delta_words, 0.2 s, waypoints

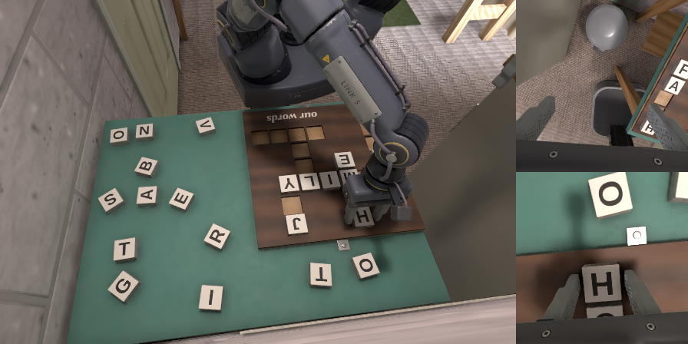R 236 583 214, 2 98 -21, -99 0 -11, 53. L 511 371 424, 0 100 0, -92 0 -38, 110. Base. Camera 615, 1 88 48, 100 -1 0

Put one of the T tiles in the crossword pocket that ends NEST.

R up 13 tipaway 0 L right 0 tipaway 0 B500500500
